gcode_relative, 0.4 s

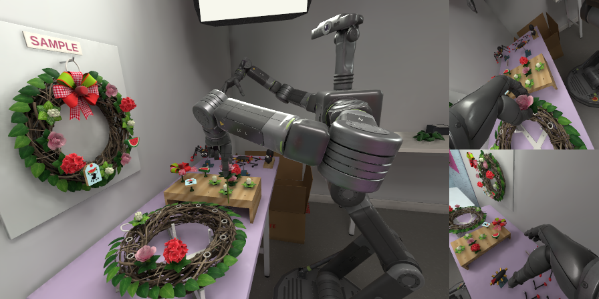R 500 -291 377, -21 43 -88, 90 43 0, 96, tips 15 -12 123, 21 106 124, 4 106 125, -13 107 122, -28 104 102. L 362 341 170, 0 -1 -100, -25 97 -1, 18, tips 15 -28 124, 24 -62 125, 6 -59 124, -10 -41 60, -22 -40 54. Base. Camera 170 911 404, 31 -91 -27, -95 -30 -7

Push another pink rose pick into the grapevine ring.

T1 G91 G1 X-0.2 Y0.8 Z0.3
T2 G91 G1 X0.7 Y35.5 Z-10.4 A0.0 B0.2 C0.5 S3.1
